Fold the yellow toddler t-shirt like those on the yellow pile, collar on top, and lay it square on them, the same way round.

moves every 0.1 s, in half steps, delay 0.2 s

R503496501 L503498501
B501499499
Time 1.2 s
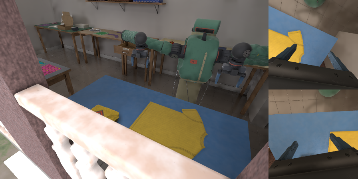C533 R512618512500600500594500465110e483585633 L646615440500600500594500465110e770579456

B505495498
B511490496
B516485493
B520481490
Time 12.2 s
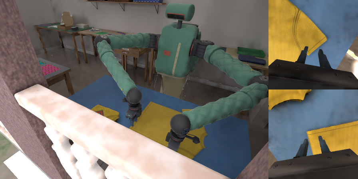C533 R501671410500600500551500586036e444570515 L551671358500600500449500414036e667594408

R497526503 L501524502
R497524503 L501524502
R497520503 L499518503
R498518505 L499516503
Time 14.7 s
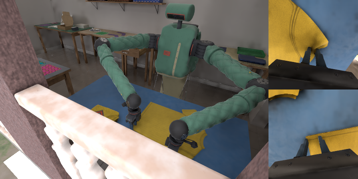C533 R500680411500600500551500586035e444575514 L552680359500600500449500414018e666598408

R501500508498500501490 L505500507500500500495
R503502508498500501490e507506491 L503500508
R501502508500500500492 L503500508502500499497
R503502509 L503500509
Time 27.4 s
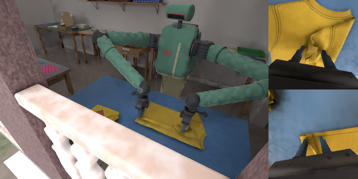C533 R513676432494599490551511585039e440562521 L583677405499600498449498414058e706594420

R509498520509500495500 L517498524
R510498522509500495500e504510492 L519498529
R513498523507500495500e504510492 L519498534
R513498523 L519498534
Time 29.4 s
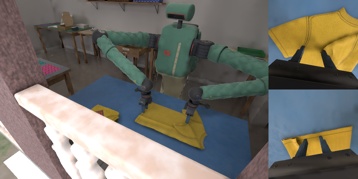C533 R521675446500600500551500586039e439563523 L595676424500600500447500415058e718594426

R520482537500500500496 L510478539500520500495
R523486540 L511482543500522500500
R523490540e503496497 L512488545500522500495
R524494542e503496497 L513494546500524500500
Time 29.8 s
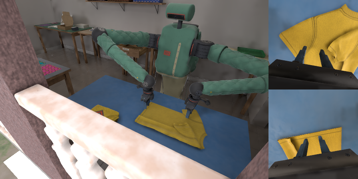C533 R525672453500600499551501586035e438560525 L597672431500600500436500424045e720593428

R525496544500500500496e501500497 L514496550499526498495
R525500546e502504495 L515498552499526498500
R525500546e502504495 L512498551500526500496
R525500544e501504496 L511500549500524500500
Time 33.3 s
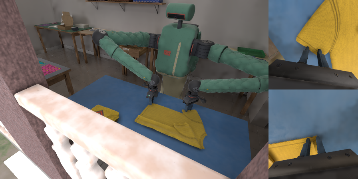C533 R536680471500600500551500586016e439564523 L604680451500600500412500453029e724597430

R495502498500500500496e501510496 L491500499
R494502496 L493500498
R494502496 L494500500498500501491
L496500499498500501491
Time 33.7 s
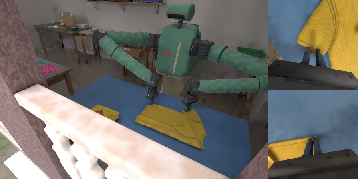C533 R535680470500600500551500586005e439563523 L602680450500600500412500453019e722596429

L498500501500500500497
L499500503500500500495
hold
hold
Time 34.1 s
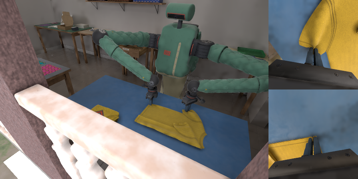C533 R535680469500600500551500586005e439563523 L601680450500600500412500453004e722596429

hold
L501500502500500500490
hold
hold
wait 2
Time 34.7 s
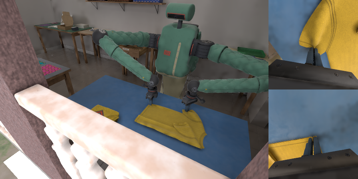C533 R535680469500600500551500586005e439563523 L602680450500600500412500453003e722596429

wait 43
R499500503 L499498503
R499498503502500499500 L499494503502498499500
R499496503 L500486500504494499500
R499492503504500499500 L500478500504492499500
R498488501505500496500 L497472499504490501500
R497484499507500495500 L495466498506486500500
R497482497509500495500 L492458490510482498500
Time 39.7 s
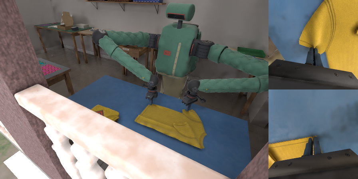C533 R535680469501600502551498586005e439563523 L601678450500600502413501450003e722595429

R496480495509500495500 L488454485510482498500
R493480492509500495500 L485454478512478498500
R491480488511500494500 L482454473511478496500
R491482486510500492500 L479458467511478496500
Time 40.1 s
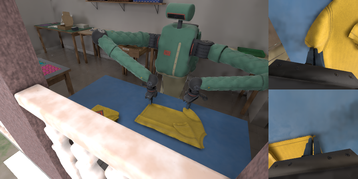C533 R534676468504600507551491586005e438563524 L600670447500600508420505440003e723593429

R488482485510500492500 L475460460511476496500
R488484483511500494500e501512496 L474466456513476495500e469486479
R487486481512500493500e505512490 L470472453513478495500
R486490479512500493500 L471478451511478494500
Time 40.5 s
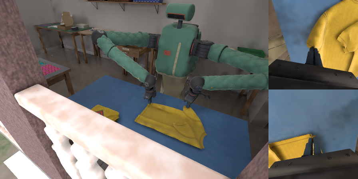C533 R532673464509598515550482585005e436564526 L596661440501598517431513428003e720590427

R485492478511502494500 L471484449511478494500
R486494479511502494500 L469490450511478494500
R486496479511500494500 L469496450510478492500
R487500481511498494500 L470504451510478492500
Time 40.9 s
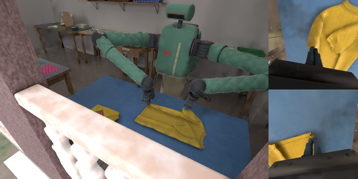C533 R529671459514596524549472583005e437566525 L589657429501596527445523420003e714588424

R487502481510500492500e504522488 L472510453512478491500e451506477
R487504481510500492500e507528485 L474516456512478491500e452508475
R488504483511500494500 L475520460509478490500e452512479
R491508486511500494500 L478526463511478490500e455518480
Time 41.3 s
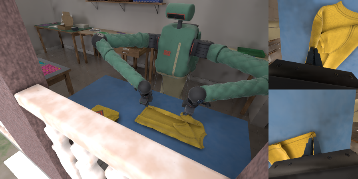C533 R526671455519593531547463580005e437570523 L583658417502593536460533415003e705588419

R491508488511500494500 L479528467511478490500e453518481
R493510492511500494500 L485532476509480490500
R494510494509500495500 L488532483509482490500
R497508497507500495500 L492530490508484493500
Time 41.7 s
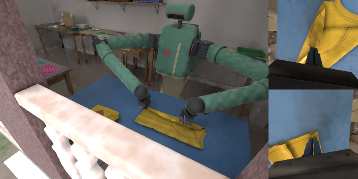C533 R524673451523589539545454577005e438575521 L578664409502590544477543413003e698591416

R497508497507500495500 L494524494506486494500
R498506501 L497520497506490494500
R499504503504500499500 L498514501504492494500
R499502503504500499500 L499508503503494497500
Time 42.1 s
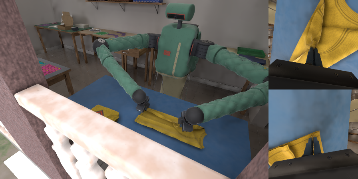C533 R523675449527585545543448574005e439579519 L576671405502587550491550414003e694594415

L499504503501496497500
R501498502
hold
L501496502
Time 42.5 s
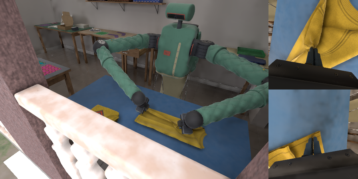C533 R523676449528584547543446572005e439581519 L576674405502585552496552415003e692596414

hold
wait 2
R498496501492500503505 L499496503490500502510
R497496499484500508513 L499496503481500501523e495486498
R497494497481500511500 L499494504477500500500
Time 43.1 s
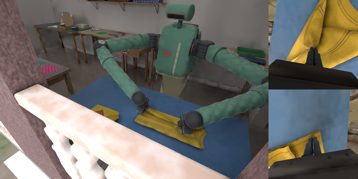C533 R523676449528584547543446572005e439581519 L576674405503585552496552415003e692596414

R495494498483500511520 L499494504475500501512
R494496496483500511500e504480499 L501496502475500501500
R496496495481500511508 L500496500477500500513
R496496495481500511500 L501496502477500500500
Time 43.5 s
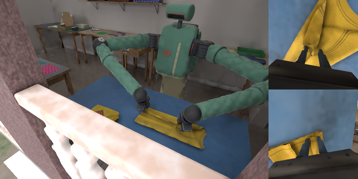C533 R522676448522591536546458578027e438576520 L576674405502592538496538408038e694592415

R497496499483500511500 L499494503477500502500
R496494499489500506500 L499494503485500501500
hold
hold
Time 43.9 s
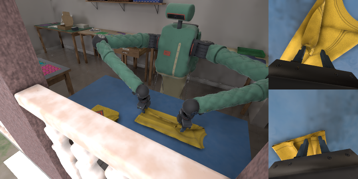C533 R522676447514596524549472583035e438571522 L576673405501598522496522403051e697590416

hold
hold
R501498504
L499496504498500501504
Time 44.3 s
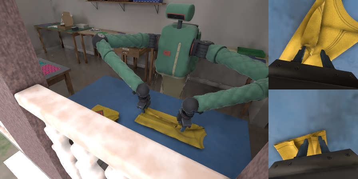C533 R521676447513597522549474583035e438570522 L576673405501598520495520402051e697590416

R499498504498500501500 L502496506494500500500
R499498504494500502500 L503494509487498500511
R502496506489500506500 L507492514478496499500
R503496509486500507500 L511490517470496500509
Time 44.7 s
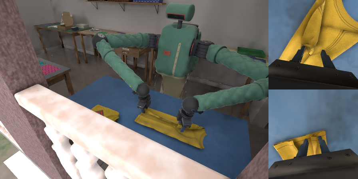C533 R522676447513597522549475583035e438570522 L576673405501598518495518402055e697589416

R503496509484500510500e507484495 L511490519468496501500
R503496508484500510500e507482495 L509490518470496500505
R504498505484500510500e508488493 L506494517475496501500
R501500504483500511500 L505498515481498501500
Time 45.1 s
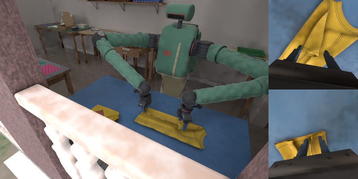C533 R522676448508599513550485585035e438566523 L578672408501600498498498400075e701588417

R499498503481500511500 L507500512485500501500
R499498504481500511500 L506500511489500500500
R500500506479500512500 L506508511e492502496
R501500502477500513500e510484492 L505512509496500499500
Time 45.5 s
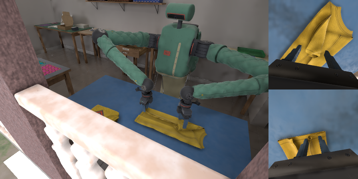C533 R523676448500600500551500586035e439562523 L580672411500599483500483401080e702587418

R501500502481500511500 L504512505
R501500502486500507500 L503506501
R497498499491500505500 L502502493
R494498496495500504500 L499498485
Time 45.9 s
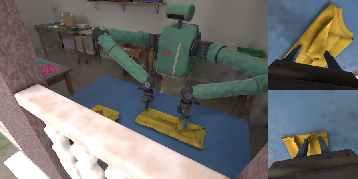C533 R523676449491598485550517585035e441558523 L581674412500598479500479402080e702587418

R493498492496500501500 L498496477
R491498488496500501500 L498494467
R490496484 L498494460
R490496484 L498494460
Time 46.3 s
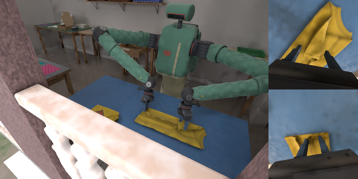C533 R522677447489597480550523584035e441557522 L581675409500598480500480402080e703588418

R488496485 L498496460
R489496487498500501500e505504492 L497496463
R491496488 L497496467
R491496488 L499496468498500501497
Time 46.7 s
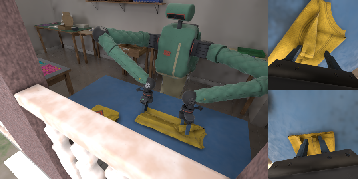C533 R520676443488597480550524584035e441558522 L581674400500598480500480402080e703588418

R490498491 L498496471e483500494
R492496490 L497496469e480496492
R492496490 L498496471
R492498490 L498496471500500500495
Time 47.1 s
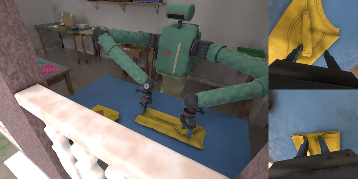C533 R518676440488597479550524583035e441557522 L580675392500598479500479402077e702587418

R492498490 L499496473
R492496490 L499498475
R494496494 L499498481
R497496499 L498496490
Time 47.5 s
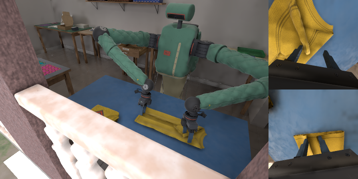C533 R516676438488597479549524583035e441558522 L580674385500598480500480402072e700587417

L499496496
hold
R499498503
hold
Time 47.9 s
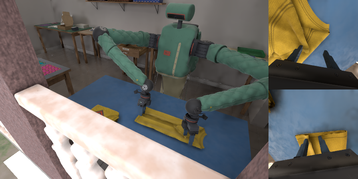C533 R515676436488597479549524583035e441558522 L580675382500598480500480402072e700587417

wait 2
R501494502 L501496504500498500500
R502492499502498499500 L501492504500498500497
R503486497504496499500 L501488504501496502500
R504482494504492499500 L504486505503494501500
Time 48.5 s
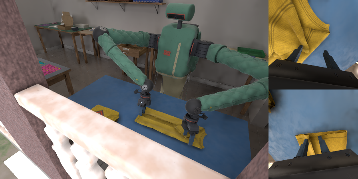C533 R515676436488597479549524584035e441558522 L580675382500598480501480402072e700587417

R505476492504490501500 L506482506505492502500
R507472489506488500500e514492486 L508478505505492502497
R512470485506484500500 L512478509506488504500
R517472481508482499500 L512478510506486504500
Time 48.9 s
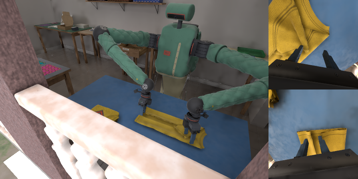C533 R517672434489598482544521587035e442557521 L581672383499598482506482402066e702587418

R523476477508478499500 L516480513508482504500
R528478473508474499500 L519482517508480504495
R531480468508472499500e515516476 L523486522508476504500e513498506
R538480463508472499500e536514457 L527488526507474502496
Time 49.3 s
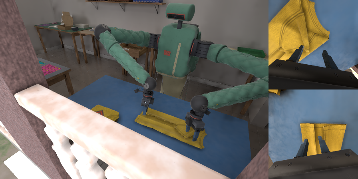C533 R521667429492599486530515594035e445554518 L584668385498599487518488402061e705586419

R543482459508472499500e544516450 L529488532509474501500
R546482458508470499503e545524448 L532490535509472501497
R548484457508468499500e544528450 L535490536508470499500
R550486456506468498500e547528449 L532490535506470500496
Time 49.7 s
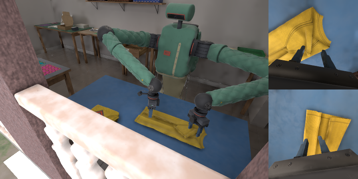C533 R529664421495600492510509599035e452555511 L590666390499600493536494407054e711585422

R554488455506468498500e551532447 L530492536506472500500
R554486455506468498500e552534449 L530492536506472500497
R554488455504470499500e554534450 L528492535506474500500
R553490457504470499500e555534452 L524494532504476499500
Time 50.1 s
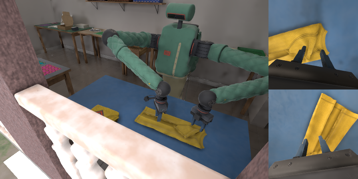C533 R540661411498600497486503599038e461559502 L597665397500600497556498417047e718586426

R555492459503470497500e556534454 L518494527502478499500
R554492461501470497500e556532456 L515496524502478499496
R552494466500472500500e557532458 L512500521500480500500
R552494468500472500500e558532460 L509504520500482500500
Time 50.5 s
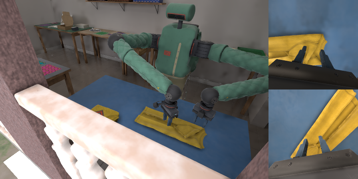C533 R552660401500600500464500593038e471563493 L602665403500600500570500428043e723586430

R550498469500474500500e558534462 L509508518500482500500
R547500470500474500500e556530467 L509512518500482500497
R545504473497476499500e554532468 L508514516500484500500
R546506475497476499500e553534470 L507514514500486500500
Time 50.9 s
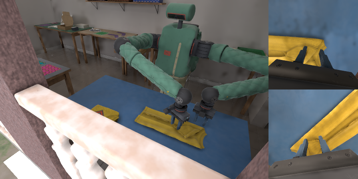C533 R563660393500600500446499584038e482567486 L605666407500600500579500439040e726587431

R544510475498476501500e557540469 L504512511500488500500
R544512474500476500500e561540469 L503510509500490500500
R544514475500478500500e562540471 L503504508500494500500
R544516475498478501500e563538473
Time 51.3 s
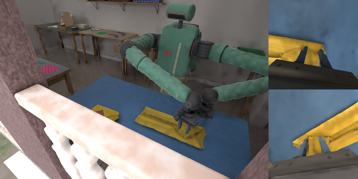C533 R573662387500600500431500573038e491571481 L606670409500600500585500447040e727588432

R540516477498480501500e559540476 L499498503
R539518479498480501500e561542476
R532518482500484500500e553540483
R527512486499488498500e546534485
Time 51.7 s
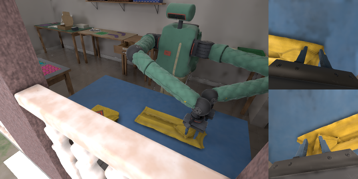C533 R582666381500600500421500561038e502576476 L606671409500600500586500449040e727588432

R522512490499490498500
R514508493498492501500
R509504497498494501500
R508500499
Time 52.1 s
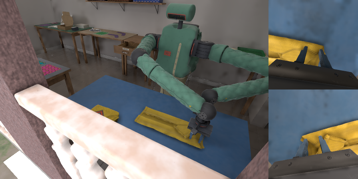C533 R588670378500600500415500553038e509581474 L606671409500600500586500449040e727589432

R503498501500498500500
hold
hold
R499500503 L499498503
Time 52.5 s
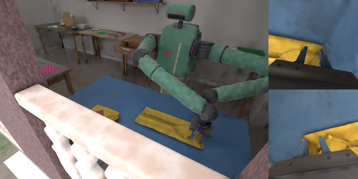C533 R589671377500600500414500551038e511582473 L606671409500600500586500449040e727589432

R499504503 L501502502
R501510504 L501510502
R501514504 L500518500
R501520504 L500522500
R499524503 L502524499
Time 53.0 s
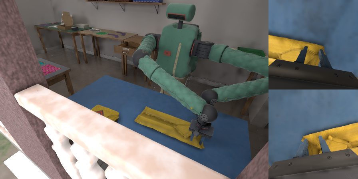C533 R589672377500600500414500551038e512584473 L607672409500600500586500448040e727589432

R499524504e521528494 L500522500
R499518504 L500518500
R501510504 L501512502500498500497
R501506504 L501506502500498500508
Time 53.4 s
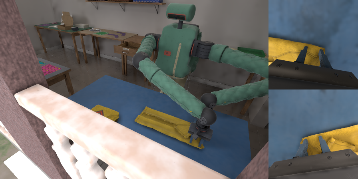C533 R590678377500600500414500551038e512587473 L607678409500600500586500449040e727591432

hold
R499500503
hold
hold
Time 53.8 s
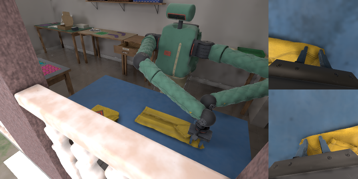C533 R590679377500600500414500551038e513588472 L607680408500600500586500449038e726592432

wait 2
R496500506500500500490 L495500504500500500490
R492498507500500500490 L492500507500500500490
R490498508499500498490 L490500508500500500490
R488498509499500498490 L489500510
R488498509500500500490 L489500510
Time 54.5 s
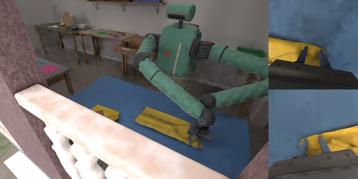C533 R589679378500600500414500551036e512588473 L606680409500600500586500449038e726592431

R491498510500500500490 L490500508500500500490
R496500508500500500491 L494500506500500500490
L498500505500500500491
hold
